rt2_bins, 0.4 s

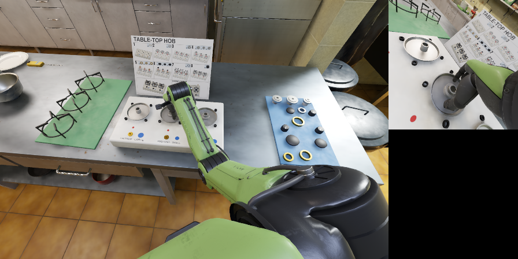R 633 -163 83, -1 0 -100, 100 -2 -1, 37, tips 15 11 125, 15 82 126, 7 43 74, -10 40 66. Base. Head -26 54. Camera 114 -32 672, 52 -25 -81, -44 -90 0

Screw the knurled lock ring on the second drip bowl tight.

0 128 128 128 128 128 128 157 128 128 128 128 128 128 128 128 128 128 128 128 128 128 128 128 128
